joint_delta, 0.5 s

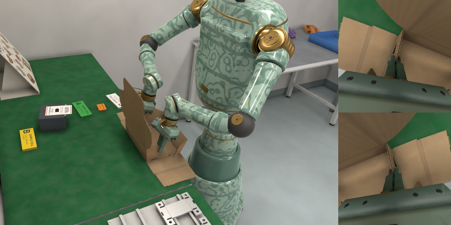R joints 51 30 -87 101 62 -94 114, 404 -119 48, 27 -5 -96, -15 -99 1, 2. L joints 45 26 -79 100 60 -99 111, 405 102 47, 27 5 -96, 13 -99 -2, 2. Torso joints 429. Base. Camera 895 988 880, -43 -73 -54, -88 46 7

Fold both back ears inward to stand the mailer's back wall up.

R513514507520545494456524 L511513510520546485466524 B500500500
